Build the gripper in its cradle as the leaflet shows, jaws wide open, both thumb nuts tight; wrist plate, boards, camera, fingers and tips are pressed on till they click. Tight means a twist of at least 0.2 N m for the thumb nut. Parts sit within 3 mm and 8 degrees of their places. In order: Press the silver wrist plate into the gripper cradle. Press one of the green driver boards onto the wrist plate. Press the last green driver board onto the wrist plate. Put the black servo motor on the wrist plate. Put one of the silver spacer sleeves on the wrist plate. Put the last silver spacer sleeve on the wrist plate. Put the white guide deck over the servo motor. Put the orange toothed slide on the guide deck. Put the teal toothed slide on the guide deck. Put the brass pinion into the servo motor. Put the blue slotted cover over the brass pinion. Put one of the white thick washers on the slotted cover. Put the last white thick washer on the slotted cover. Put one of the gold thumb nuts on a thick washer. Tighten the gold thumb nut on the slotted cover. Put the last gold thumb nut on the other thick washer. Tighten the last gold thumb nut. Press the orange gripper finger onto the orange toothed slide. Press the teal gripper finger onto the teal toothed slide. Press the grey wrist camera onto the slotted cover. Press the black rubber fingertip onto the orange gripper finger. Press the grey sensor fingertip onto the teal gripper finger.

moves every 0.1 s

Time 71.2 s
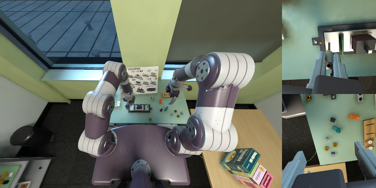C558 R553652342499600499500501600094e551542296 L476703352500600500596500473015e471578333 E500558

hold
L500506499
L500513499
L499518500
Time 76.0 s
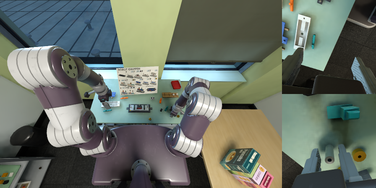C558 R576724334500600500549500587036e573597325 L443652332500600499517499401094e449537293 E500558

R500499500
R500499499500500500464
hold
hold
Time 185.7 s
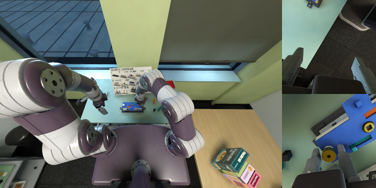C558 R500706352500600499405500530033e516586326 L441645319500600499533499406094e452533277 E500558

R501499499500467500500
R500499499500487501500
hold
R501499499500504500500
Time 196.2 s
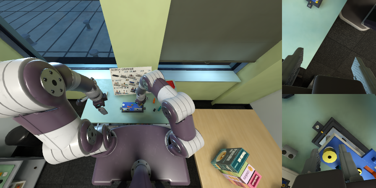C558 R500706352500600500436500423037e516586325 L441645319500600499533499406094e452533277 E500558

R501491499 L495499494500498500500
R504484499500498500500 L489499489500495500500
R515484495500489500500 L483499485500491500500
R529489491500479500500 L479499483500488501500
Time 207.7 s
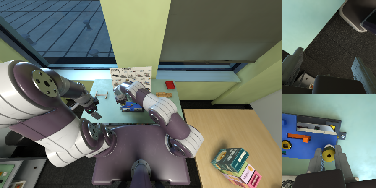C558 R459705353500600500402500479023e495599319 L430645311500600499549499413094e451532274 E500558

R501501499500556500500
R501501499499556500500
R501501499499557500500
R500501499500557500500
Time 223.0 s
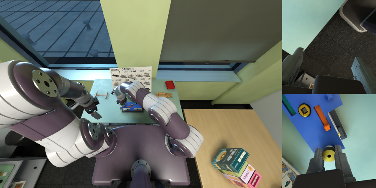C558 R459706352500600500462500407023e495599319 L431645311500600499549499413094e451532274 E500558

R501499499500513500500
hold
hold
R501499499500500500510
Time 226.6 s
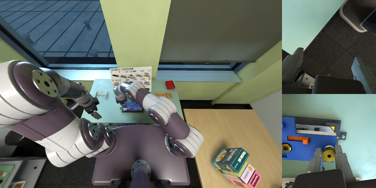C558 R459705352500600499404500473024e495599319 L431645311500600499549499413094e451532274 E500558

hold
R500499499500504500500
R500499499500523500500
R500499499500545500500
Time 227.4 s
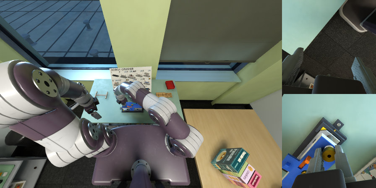C558 R459706352500600500429500570024e495599319 L430645311500600499549499413094e451532274 E500558

R500499499500559500500
R500499500500558500500
R500499500500558500500
R500499500500558500500
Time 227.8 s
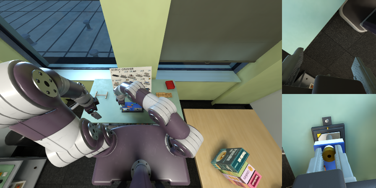C558 R459706352500600500505500600024e495599319 L430645311500600499549499413094e451532274 E500558

R500499500500559500500
R500499500500559500500
R500499500500559500500
R500499500500559500500
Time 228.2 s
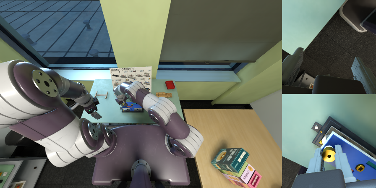C558 R459706352500600499578500563024e495599319 L430645311500600499549499413094e451532274 E500558

R500499500500559500500
R500499500500559500500
R500499500501559500500
R500499500501558500500
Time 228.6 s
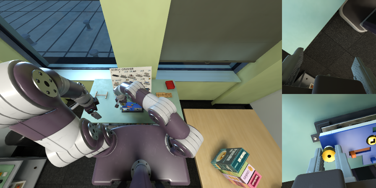C558 R459706352500600500598500483024e495599319 L430645311500600499549499413094e451532274 E500558

R500499500500559500500
R500499500500559500500
R500499500500558500500
R501499500500559500500
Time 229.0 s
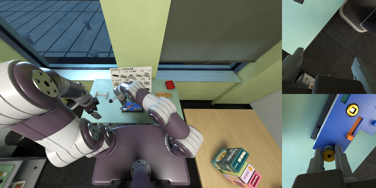C558 R459706352500600499552499415024e495599319 L430645311500600499549499413094e451532274 E500558

R501499500500559500500
R501499500500558500500
R501499500500557500500
R501499500500554500500
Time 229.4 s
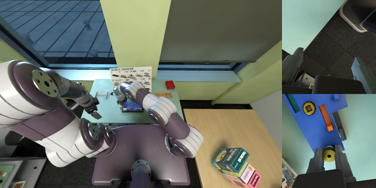C558 R459706352500600499471499404024e495599319 L431645311500600499549499413094e451532274 E500558

R501499500500534500500
R501499500500513500500
hold
hold
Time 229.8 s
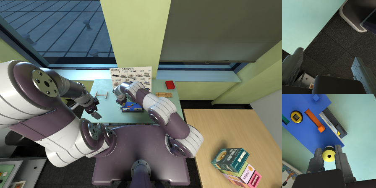C558 R459706352500600499451499413024e495599319 L431645311500600499549499413094e451532274 E500558

R501499500501500500510
R501499500501500500509
R501500499500499500500
hold
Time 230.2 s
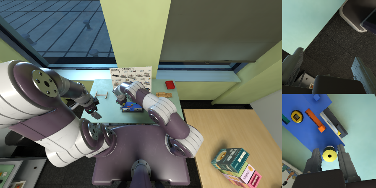C558 R459706352500600500452500412033e495599319 L431645311500600499549499413094e451532273 E500558

R500499499500496500500
R501499499500476500500
R501499498500454500500
R501499499500443500500
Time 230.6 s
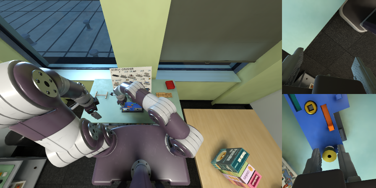C558 R459706352500600500494500400033e495599319 L431645311500600499549499413094e451532274 E500558

R501499499500441501500
R501499499500441501500
R501499499500441500500
R501499499500441500500
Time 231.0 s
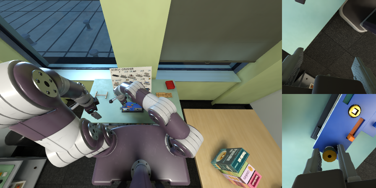C558 R459706352500600500572500431033e495599319 L431645311500600499549499413094e451532274 E500558

R501499499500441500500
R501499499500442500500
R501499499500441500500
R501499499500441500500
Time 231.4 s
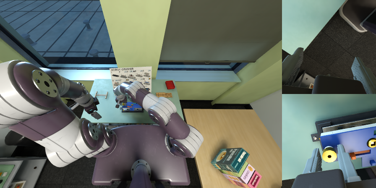C558 R459706352500600500599500510033e495599319 L431645311500600499549499413094e451532274 E500558

R501499499500442500500
R501499499500442500500
R501499499500441500500
R501499500500441500500
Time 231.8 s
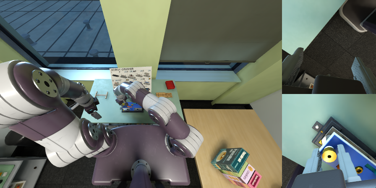C558 R459706352500600500558500582033e495599319 L431645311500600499549499413094e451532274 E500558

R501499500500441500500
R501499499500440500500
R501499499500441500500
R501499499500442500500
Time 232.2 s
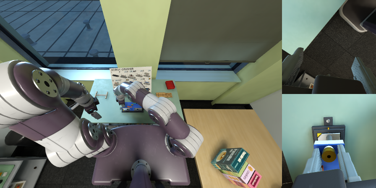C558 R459706352500600499475501597033e495599319 L431645311500600499549499413094e451532274 E500558

R501499499500445501467
R501499499500465501500
R501499499500486500500
hold
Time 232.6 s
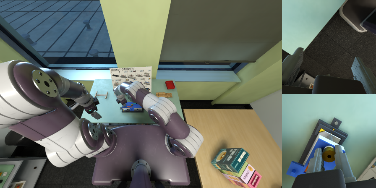C558 R459706352500600499437501578024e495599319 L431645311500600499549499413094e451532274 E500558

R501499500501504500500
R501499500501523500500
R501499500500543500500
R501499500500553500500
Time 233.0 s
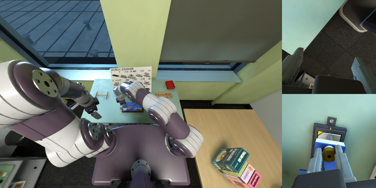C558 R459706352500600499474501597024e495599319 L431645311500600499549499413094e451532274 E500558

R501499500500555500500
R501499500500556500500
R501499499500555500500
R501499499500555500500
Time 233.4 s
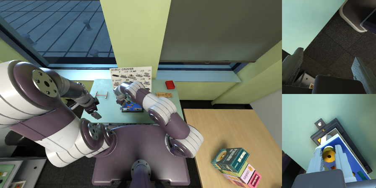C558 R459706352500600500552500585024e495599319 L431645311500600499549499413094e451532274 E500558

R501499500500555500500
R501499500500556500500
R501499500500556500500
R501499500500555500500
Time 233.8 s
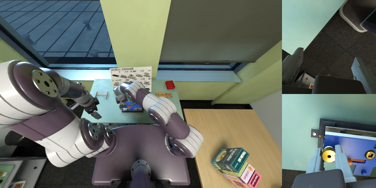C558 R459706352500600500598500521024e495599319 L431645311500600499549499413094e451532274 E500558

R501499500500555500500
R501499500500555500500
R501499500500554500500
R501499500500548500500
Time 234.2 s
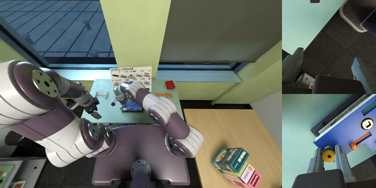C558 R459706352500600499584500445024e495599319 L431645311500600499549499413094e451532274 E500558

R501499500500541500500
R501499500500533500500
R501499500500525500500
R501499500500515500500
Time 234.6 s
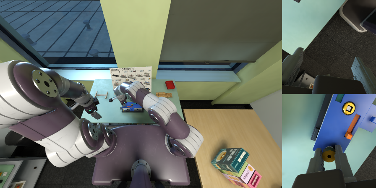C558 R459706352500600499552500414024e495599319 L431645311500600499549499413094e451532274 E500558

hold
hold
hold
R501499499500514499500
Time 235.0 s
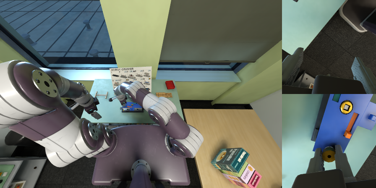C558 R459706352500600500548500412024e495599319 L431645311500600499549499413094e451532274 E500558

R501499499500528499500
R501499499500535500500
R501499499500533500500
R501499499500521500500
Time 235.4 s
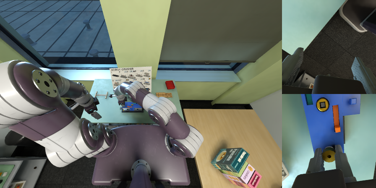C558 R459706352500600500503500400024e495599319 L431645311500600499549499413094e451532274 E500558

hold
hold
hold
R501499499500514500500
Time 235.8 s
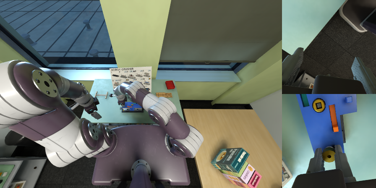C558 R459706352500600500498500400023e495599319 L431645311500600499549499413094e451532274 E500558

R501499499500528500500
R501499499500534500500
R501499499500532500500
R501499499500521500500
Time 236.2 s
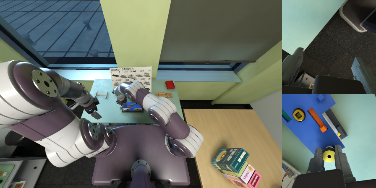C558 R459706352500600500454500411023e495599319 L431645311500600499549499413094e451532274 E500558

hold
hold
hold
R501499499500500500510
hold
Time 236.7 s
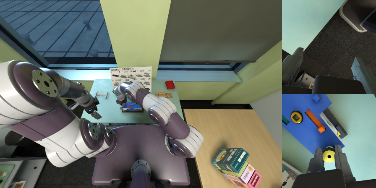C558 R459706352500600500452500412028e495599319 L431645311500600499549499413094e451532274 E500558

hold
hold
R501499500500489500500
R501499499500468500500
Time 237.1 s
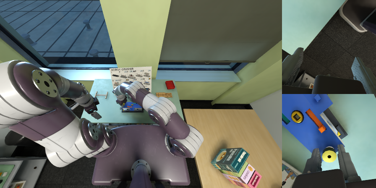C558 R459706352500600499457500410033e495599319 L431645311500600499549499413094e451532274 E500558

R501499499500452501500
R501499499500447501500
R501499499500446500500
R501499499500447500500
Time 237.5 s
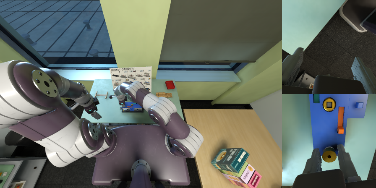C558 R459706352500600499529499404033e495599319 L431645311500600499549499413094e451532273 E500558

R501499499500446500500
R501499499500446501500
R501499499500459501467
R501499500500479500500
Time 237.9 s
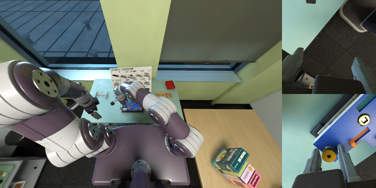C558 R459706352500600499585500448025e495599319 L431645311500600499549499413094e451532274 E500558

hold
R501499499
R501499499500507500500
R501499499500519500500
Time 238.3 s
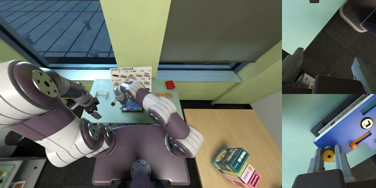C558 R459706352500600499586500449023e495599319 L431645311500600499549499413094e451532274 E500558

R501499499500529500500
R501499499500533500500
R501499499500525500500
R501499499500513500500
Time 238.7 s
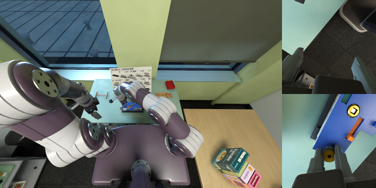C558 R459706352500600500560500420023e495599319 L431645311500600499549499413094e451532274 E500558

hold
hold
R501499499500510500500
R501499499500518500500
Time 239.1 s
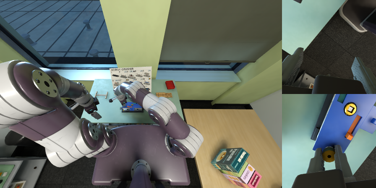C558 R459706352500600500554500416023e495599319 L431645311500600499549499413094e451532273 E500558

R501499499500514500500
hold
R501499499500503500500
hold
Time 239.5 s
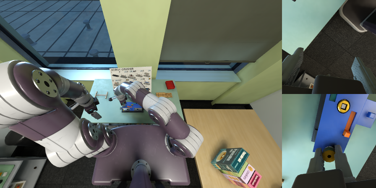C558 R459706352500600500545500411023e495599319 L431645311500600499549499413094e451532273 E500558

hold
R501499499500502500514
hold
hold
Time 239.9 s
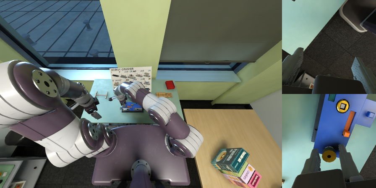C558 R459706352500600499543500410037e495599319 L431645311500600499549499413094e451532273 E500558

hold
R501498499
R501491499
R504483500
R520482504500503500500
